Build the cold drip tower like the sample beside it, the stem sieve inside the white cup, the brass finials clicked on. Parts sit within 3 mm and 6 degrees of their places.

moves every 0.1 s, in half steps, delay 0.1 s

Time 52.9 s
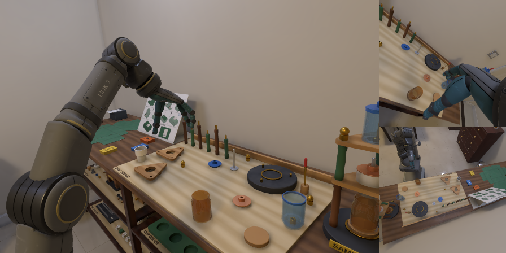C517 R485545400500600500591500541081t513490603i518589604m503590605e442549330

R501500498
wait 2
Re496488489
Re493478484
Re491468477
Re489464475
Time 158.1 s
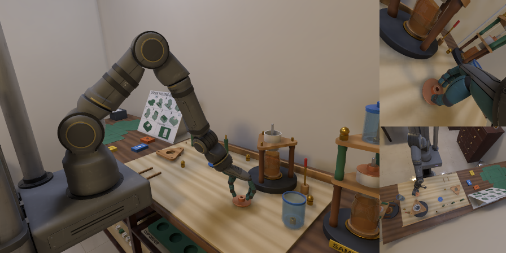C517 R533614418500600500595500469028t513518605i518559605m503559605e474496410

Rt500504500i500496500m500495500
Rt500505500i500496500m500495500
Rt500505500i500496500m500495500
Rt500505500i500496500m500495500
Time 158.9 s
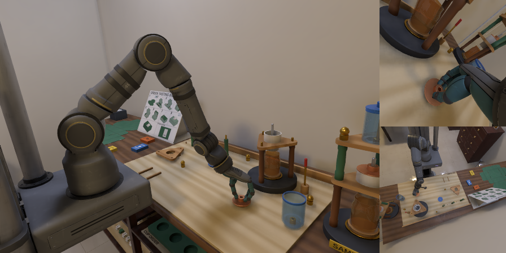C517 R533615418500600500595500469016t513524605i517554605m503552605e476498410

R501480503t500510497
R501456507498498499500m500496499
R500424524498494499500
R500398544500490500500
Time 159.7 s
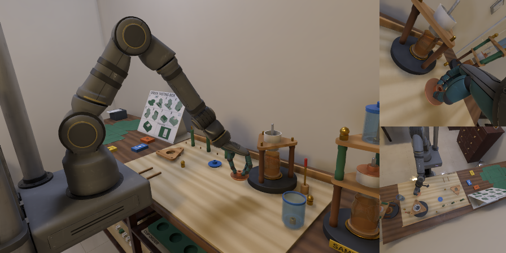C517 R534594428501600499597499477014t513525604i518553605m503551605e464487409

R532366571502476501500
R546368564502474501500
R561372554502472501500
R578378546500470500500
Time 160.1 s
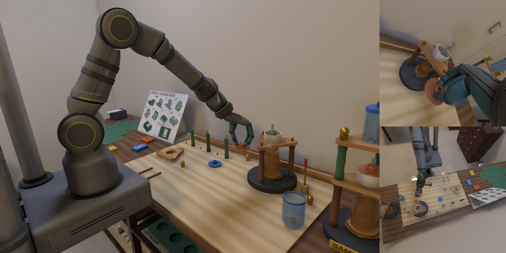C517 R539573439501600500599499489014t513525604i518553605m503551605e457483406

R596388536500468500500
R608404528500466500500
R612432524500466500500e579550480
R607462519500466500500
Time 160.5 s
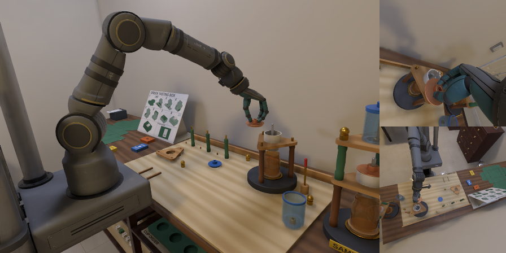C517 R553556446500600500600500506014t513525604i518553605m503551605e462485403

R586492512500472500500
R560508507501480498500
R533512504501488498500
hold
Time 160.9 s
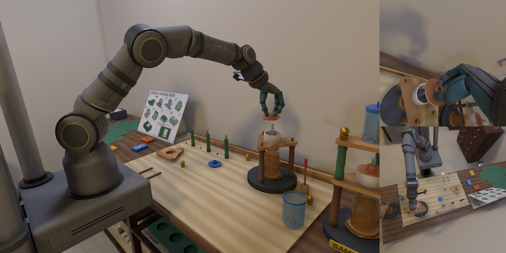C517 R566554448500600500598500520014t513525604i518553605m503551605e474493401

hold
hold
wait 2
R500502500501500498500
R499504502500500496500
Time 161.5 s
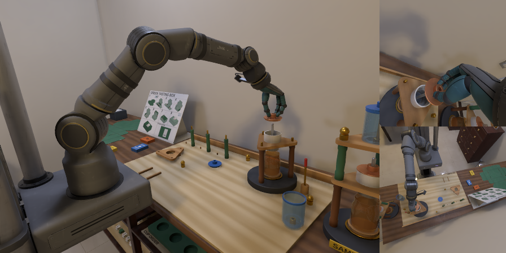C517 R567555448500600500598500522014t513525604i518553605m503551605e475495401

R499506502498500495500
R497506503496500494500
R497508501496500494500
R497508501497500492500
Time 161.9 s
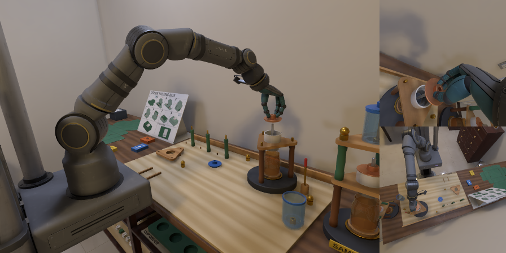C517 R567556449503600499597497522014t513525604i518553605m503551605e475494401

R497510501497500492500
R499512502
R500514500497500497500
R500516500
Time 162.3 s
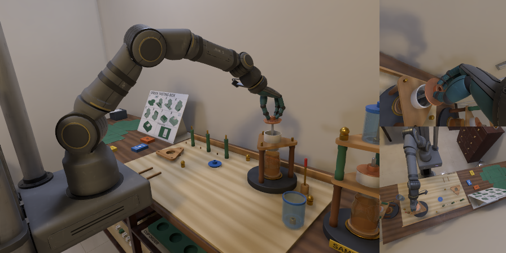C517 R567557449507600497597494522014t513525604i518553605m503551605e473493402

R500516500499500497500
R498516499499500497500
R498516499498500495500
R498516499498500495500
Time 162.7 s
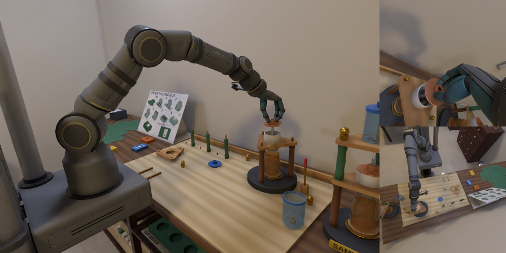C517 R567560449508600497597493522014t513525604i518553605m503551605e473493403

R498514499498500495500
R498514499498500495500
R500514500
R501514498
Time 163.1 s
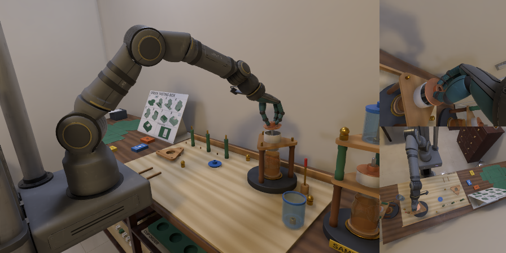C517 R567563448511599495597490522014t513525604i518553605m503551605e473493404

R501516498499500497500
R501516498
R500516500
R500512500
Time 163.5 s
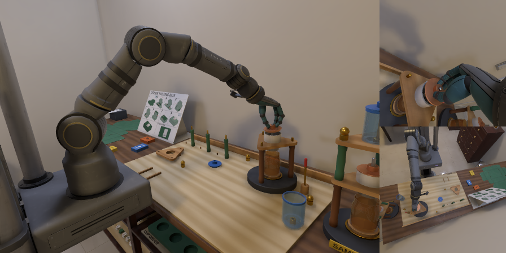C517 R567565448512599495597489522014t513525604i518553605m503551605e473493405

R500510500
R499506502
R497506501
R499506502501500503500
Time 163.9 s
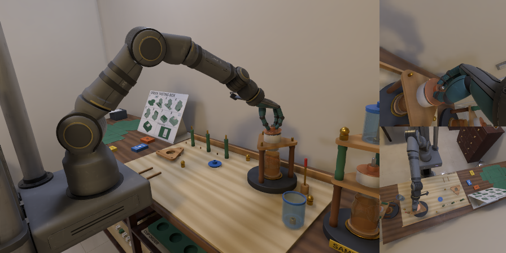C517 R567567448513599495597489522014t513525604i518553605m503551605e473494406

R500506500502500505500
R503508499503500508500
R505508498505500509500
R503506497
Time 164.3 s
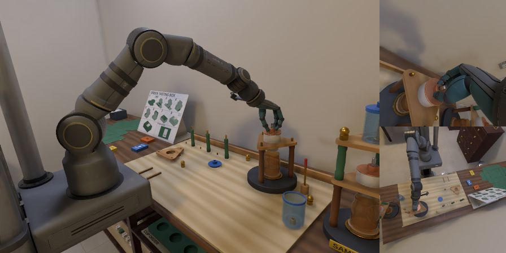C517 R567568449511599496597491522014t513525604i518553605m503551605e474494406

hold
hold
hold
Rt501507498i499494498
R502498501t500502500i500498500m500499500
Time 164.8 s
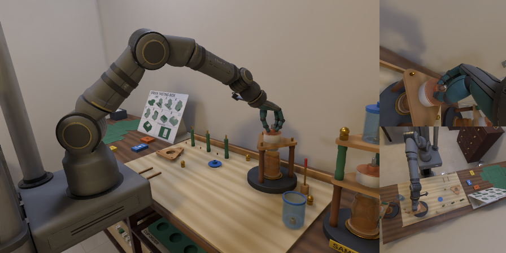C517 R567569448508600497597493522014t513525604i518553605m503552605e475495404

R502496501t500499500i500501500m500501500
R500492500t500499500i500502500m500502500
R498476499t500499500i500502500m500502500
R497458501t500498500i500502500m500503500
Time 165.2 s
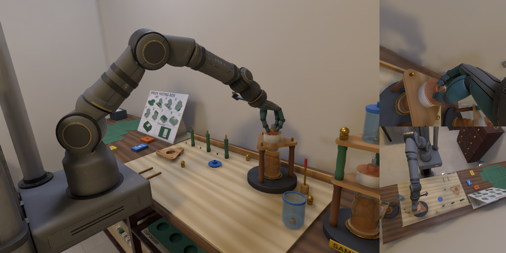C517 R567568448508600497597493522018t513524604i518555605m503553606e475495404

R497446501t500495500i500505500m500507500
R493444506499500502500t500489500i500511500m500512500
R486454522501498503500t500490500m500511500
R474468543505496504500
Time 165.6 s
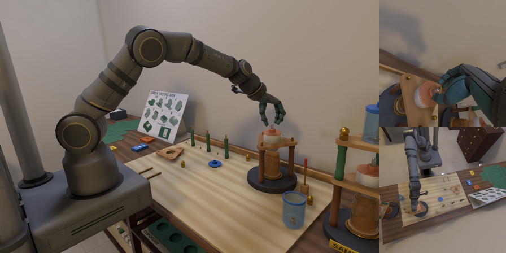C517 R566561449508600497597493522029t513519604i518560605m503560606e473493403

R459484576509494504500m501503500
R446496601511492505500
R434506617511490505500
R429514624511490505500
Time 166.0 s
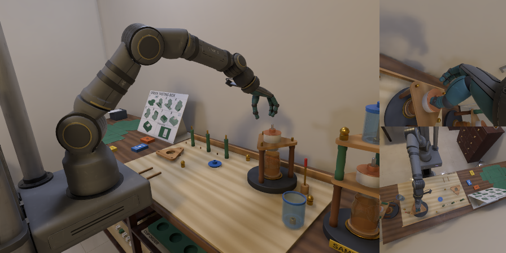C517 R561558458506600501597494525042t512512604i518567605m503567606e471492406

R427520625511490505500e493506541
R426526627511492505500e496512544
R425530624511492505500
R424532622511492505500
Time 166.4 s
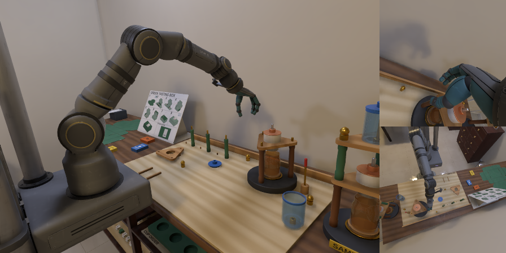C517 R550560478503600507595495529042t512512604i518567605m504567606e470493412

R420536620510490507500
R419538617510490507500
R416542614510490507500
R415542613511490505500
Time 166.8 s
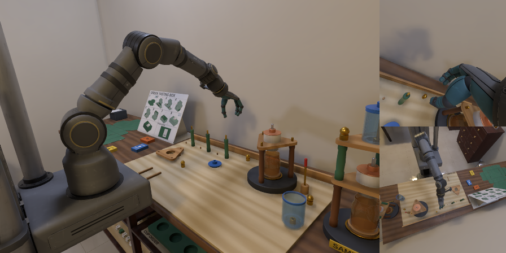C517 R537566497499599512594497533042t512512604i518567605m504567606e469496420

R414544610511492505500
R414542610512492508500
R412542610510492507500
R410542609510490507500
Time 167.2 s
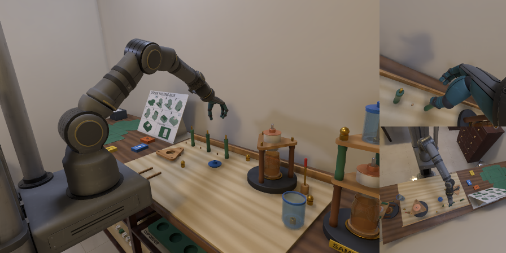C517 R523572515495598517593498538042t512512604i518567605m504567606e466500430

R408544608510490507500e481548557
R408544603510490507500e484554556
R417542592510492507500
R427536579508494506500
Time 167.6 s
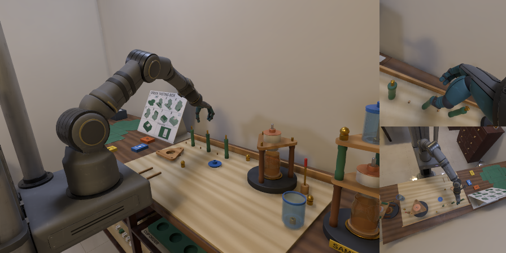C517 R509579532491597522591499542042t512512604i518567605m504567606e463507439

R445528559507496503500
R460520541505496502500
R477510523
R489504510
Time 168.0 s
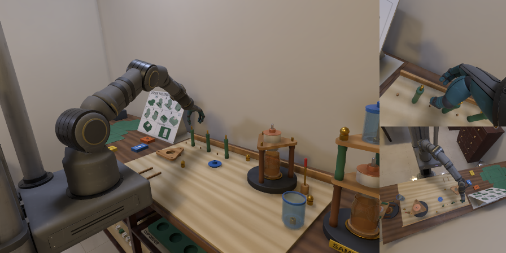C517 R499584543488596525589500545042t512512604i518567605m504567606e460514445

R497500503502500501500
hold
hold
hold
hold
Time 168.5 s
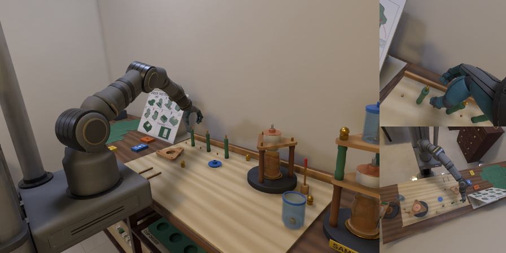C517 R497585544487596526589500545042t512512604i518567605m504567606e460515446

hold
R503498497
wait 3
R498514510t500504500i500497500m500497500
R493532521t500506500i500495500m500494500
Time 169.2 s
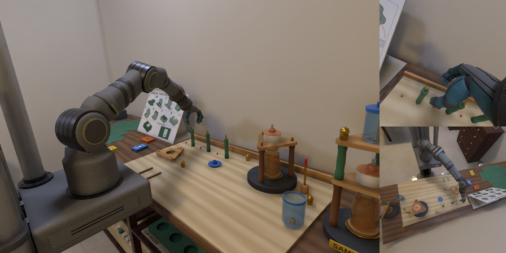C517 R497585544487596526589500545042t512512604i518567605m504567606e460515446

R490552528i500495500
R489560530t500504500i500495500m500494500
R490558522t500504500i500495500m500494500
R493548515i500495500m500494500
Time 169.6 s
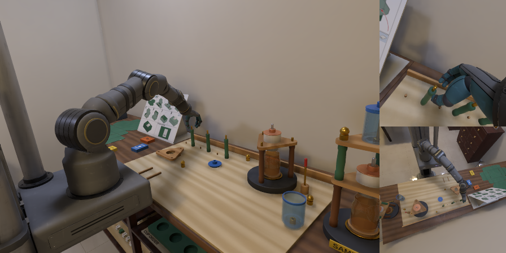C517 R496593548487596526589500545030t513518604i518561605m504560606e459522450

R497532507t500504500i500494500m500494500
R498516504t500504500i500494500m500494500
Rt500504500i500494500m500494500
Rt500504500i500494500m500494499
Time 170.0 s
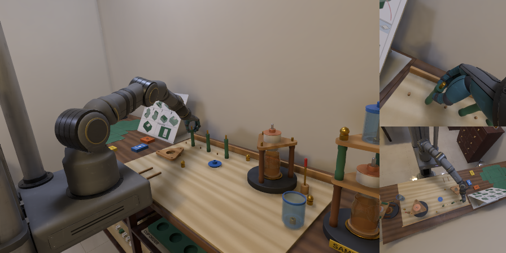C517 R495598550487596526589500545018t513522604i518554606m504552606e458528452

R501498498t500504500i500494500m500494499
Rt500501500i500498500m500499500
Rt501507498i500496498m500498499
Rt501514496i499493497m500497498
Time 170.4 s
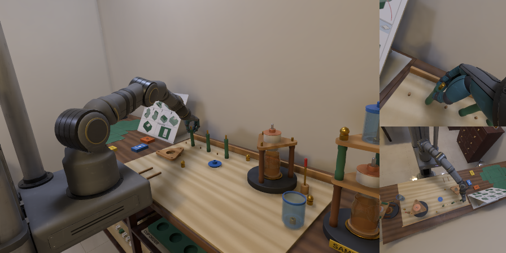C517 R495598550487596526589500545015t513522605i518550606m504549606e458528452

R501494498t502518494i499490496m500495497
R501476498t501516495
R503450497t501516495i499489496m500494498
R514416489500506500500
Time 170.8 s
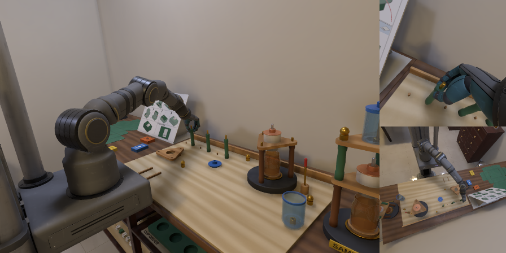C517 R495596550487596526589500545012t513525604i518550605m503549605e458527452

R527390479500510500500
R550378461500514500500
R569380448500516500500
R587392434500516500500
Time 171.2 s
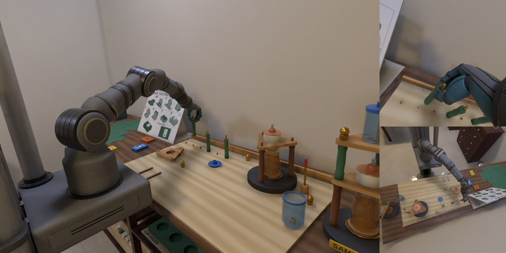C517 R498583547488596527591500542012t513525604i517550605m503548605e459519449

R598404423499516502500
R604416415500514500500e539454443
R606424409500514500500
R608432406500514500500
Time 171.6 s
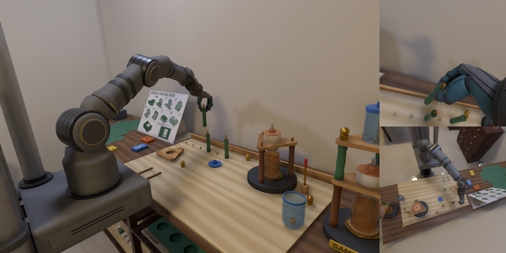C517 R515566535491596528594500533012t513525604i517550605m503548605e463510441

R608438401500514500500
R607442397500514500500
R605448393500514500500
R602452388500514500500
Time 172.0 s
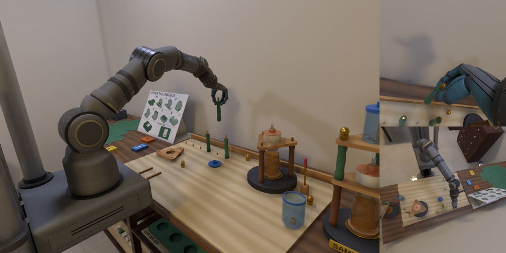C517 R529557522492596529596500527012t513525604i517550605m503548605e469505432

R600456385500514500500
R597460381500514500500
R596464378498514499500
R594466378498514499500e528496442
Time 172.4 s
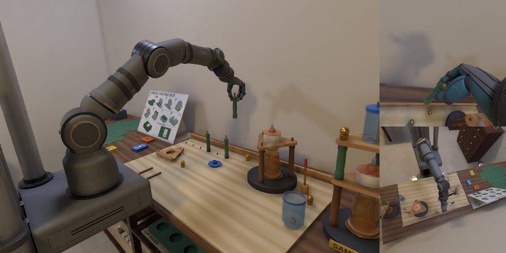C517 R547550503495595529598500518012t513525604i517550605m503548605e473502423

R593470375498514499500e529500445
R590474372500514500500e529504445
R589480369500514500500
R585486367500514500500
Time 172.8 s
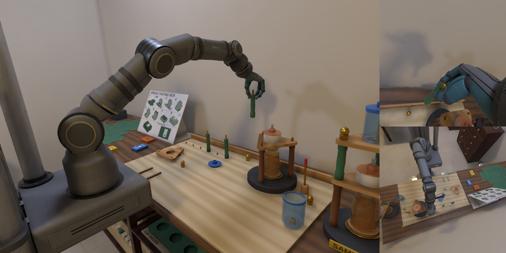C517 R560545486497596529599500512012t513525604i517550605m503548605e477501415

R582494366500514500500
R575506362500514500500
R567516364500516500500
R557526372500514500500
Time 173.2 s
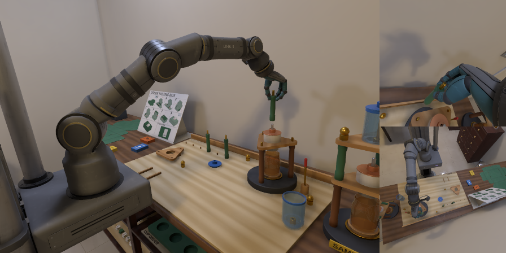C517 R575544463499596529600500503012t513525604i517550605m503548605e481503407

R543530388500512500500
R530530413498510499500
R519524438
R510514463t500516495
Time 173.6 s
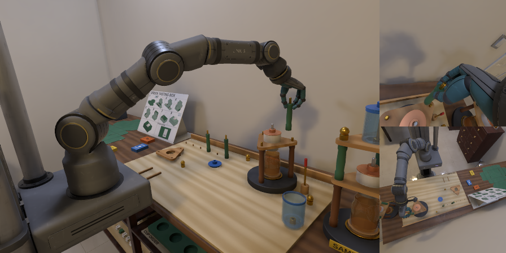C517 R582549446501596529600500497012t513525604i517550605m503548605e483504400

R506506483500502500500
hold
hold
R500500500
hold
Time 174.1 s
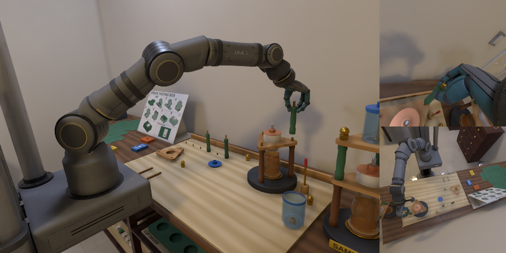C517 R583550442502596529600500496012t512525604i517550605m503549606e483505398

hold
hold
R499500502
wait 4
R500502500498500499500
R499506502496500500500
R501512503
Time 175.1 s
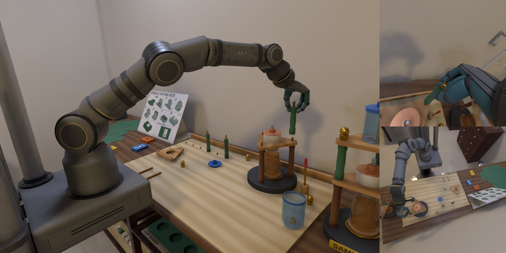C517 R583551443502596529600499496012t512525604i517550605m503549606e483504398

R501514503496500500500
R502514501496500500500
R502514501
R500516500
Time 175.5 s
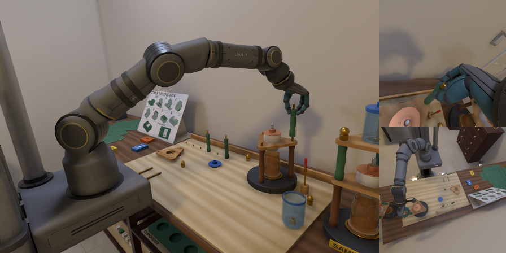C517 R583553443502597526600499496012t512525604i517550605m503549606e483505399

R500516500
R500516500
R500514500
R500516500
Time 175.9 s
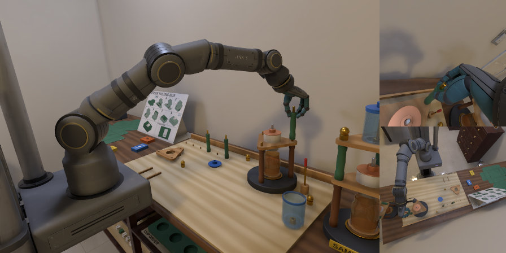C517 R583555443502597526600499496012t512525604i517550605m503549606e484506400

R500514500
hold
hold
hold
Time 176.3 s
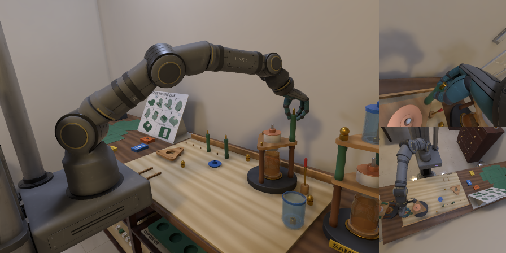C517 R583557443502597526600499496012t512525604i517550605m503549606e484506400

Rt501510498i500493498m501496499
R500500500t500502500i500499500m500499500
R500498500t500499500i500501500m500501500
R500494500t500499500i500502500m500502500
R500478496t500498500i500502500m500502500
R500460489t500498500i500502500m500503500
R498442484t500493499i500508499m500510499
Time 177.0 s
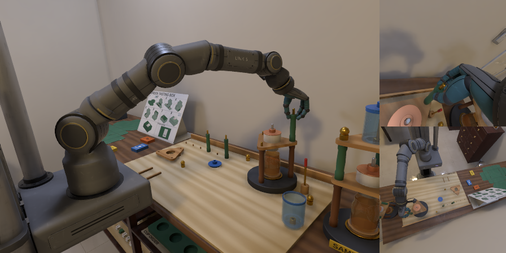C517 R583557443501597526600500496016t512522605i517552606m503551606e484506399

R498434484t501489500i500513500m500515500
R496438494500498500500t501490500i500513500m500514500
R491448509497494501500t501495500m500508500
R478464545493488501500
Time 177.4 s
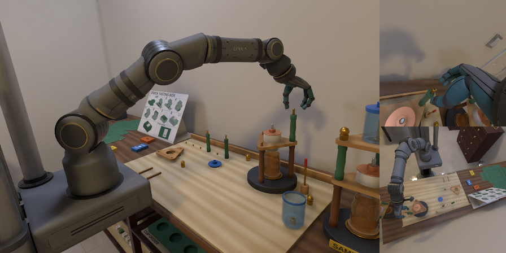C517 R583547441502597526600499496038t512513604i517564606m503564606e483504399

R463480578491482500500
R447504603489478500500e486486531
R436528609487476499500e483482528
R430552609487476499500
